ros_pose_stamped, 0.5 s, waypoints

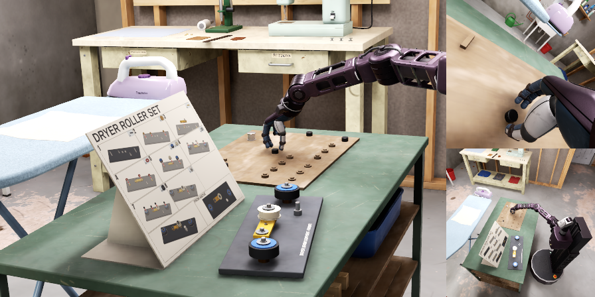R 554 -572 32, 0 0 -100, 77 -64 -1, 35, tips 13 16 104, 20 63 106, 5 63 105, -8 34 56, -18 33 51. Base. Camera 338 1494 609, 17 -95 -27, -99 -16 -5
pose: {position: {x: 0.5541, y: -0.5717, z: 0.0319}, orientation: {x: -0.906, y: -0.424, z: 0.001, w: 0.002}}
gripper: {position: 0.0348}
thumb: {thumb_x: 0.0125, thumb_y: 0.0155, thumb_z: 0.1044}
index: {index_x: 0.0196, index_y: 0.0629, index_z: 0.1057}
middle: {middle_x: 0.0049, middle_y: 0.0629, middle_z: 0.1053}
ring: {ring_x: -0.0083, ring_y: 0.0336, ring_z: 0.0555}
little: {little_x: -0.0181, little_y: 0.0329, little_z: 0.0506}
base: {forward: 0.0000, left: 0.0000, turn_left: 0.000}

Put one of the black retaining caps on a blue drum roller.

pose: {position: {x: 0.5542, y: -0.5717, z: 0.0222}, orientation: {x: -0.906, y: -0.424, z: 0.001, w: 0.002}}
gripper: {position: 0.0350}
thumb: {thumb_x: 0.0118, thumb_y: 0.0157, thumb_z: 0.1045}
index: {index_x: 0.0197, index_y: 0.0625, index_z: 0.1057}
middle: {middle_x: 0.0048, middle_y: 0.0630, middle_z: 0.1053}
ring: {ring_x: -0.0083, ring_y: 0.0338, ring_z: 0.0547}
little: {little_x: -0.0180, little_y: 0.0330, little_z: 0.0507}
base: {forward: 0.0000, left: -0.0001, turn_left: 0.000}
